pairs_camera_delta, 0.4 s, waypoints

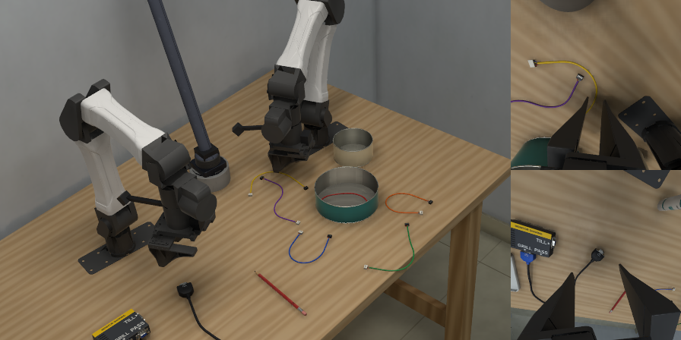R -183 168 1791, 11 79 61, 32 -61 72, 75. L 55 -11 2150, 10 79 61, 33 -61 73, 25. Camera 1336, -10 -78 -61

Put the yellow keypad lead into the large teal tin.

R: position x=+0 y=+0 z=+0 rotation rx=+0.0 ry=+0.1 rz=+0.1 | L: position x=+1 y=+10 z=+6 rotation rx=+0.1 ry=+0.2 rz=+0.5 grip=-13
